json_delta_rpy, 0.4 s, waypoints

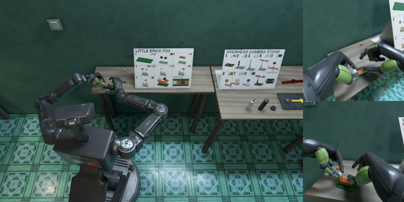R 567 65 834, 34 69 -64, 88 0 47, 14, tips 16 27 124, 15 69 125, 6 44 74, -10 40 66, -22 39 60. L 552 110 830, 4 -51 -86, -100 -2 -4, 5, tips 16 -32 124, 16 -58 125, 7 -45 65, -10 -43 58, -21 -41 52. Base. Camera -354 -431 2108, 54 10 -84, 19 -98 0

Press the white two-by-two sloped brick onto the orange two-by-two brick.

{"right": {"position": {"x": 0.3, "y": -0.3, "z": -3.2}, "rotation": {"roll": -0.1, "pitch": 0.6, "yaw": 0.4}, "grip": 0.20, "thumb": {"thumb_x": -5.0, "thumb_y": -6.1, "thumb_z": 0.6}, "index": {"index_x": -0.3, "index_y": -0.1, "index_z": 0.1}, "middle": {"middle_x": -0.2, "middle_y": 0.4, "middle_z": -0.6}, "ring": {"ring_x": -0.1, "ring_y": 0.2, "ring_z": -0.7}, "little": {"little_x": 0.6, "little_y": 0.2, "little_z": -0.5}}, "left": {"position": {"x": -0.2, "y": -2.4, "z": -3.7}, "rotation": {"roll": 0.0, "pitch": 0.0, "yaw": 0.4}, "grip": 0.01, "thumb": {"thumb_x": 1.0, "thumb_y": -7.0, "thumb_z": -1.8}, "index": {"index_x": 0.7, "index_y": 6.8, "index_z": -2.0}, "middle": {"middle_x": 0.0, "middle_y": -0.1, "middle_z": -0.3}, "ring": {"ring_x": -0.1, "ring_y": -0.1, "ring_z": -0.1}, "little": {"little_x": 0.4, "little_y": 0.0, "little_z": 0.1}}, "base": {"forward": 0.3, "left": -0.5, "turn_left": 0.0}}
